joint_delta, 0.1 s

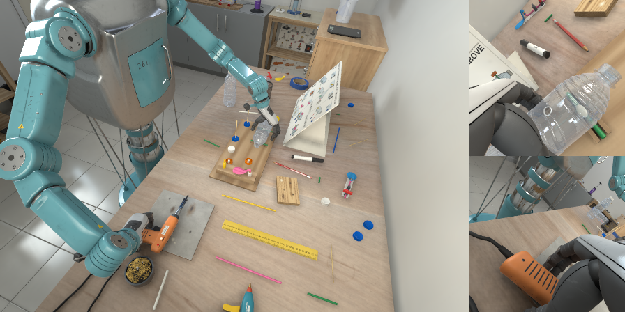R joints 22 54 -21 61 -83 95 58, 338 -449 773, -3 9 -100, -24 97 10, 58, tips 15 10 124, 21 83 126, 4 84 125. L joints 48 24 -56 77 29 -70 43, 550 164 784, -21 0 -98, -98 0 21, 83, tips 15 2 125, 21 -96 125, 4 -96 125. Torso joints 325. Base. Camera 666 -668 1471, -19 67 -72, 94 34 7

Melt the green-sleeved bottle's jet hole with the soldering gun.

R500500500500500500500492t500505500i500495500m500495500 L500500500499501500499493t500497500i500506500m500505500
